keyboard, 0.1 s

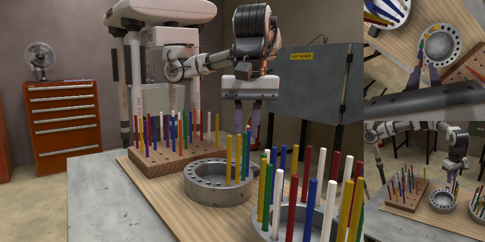R 137 148 510, -1 100 0, -99 -1 16, 22. Base. Camera 289, 0 23 97, 100 2 0

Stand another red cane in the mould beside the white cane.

> r7
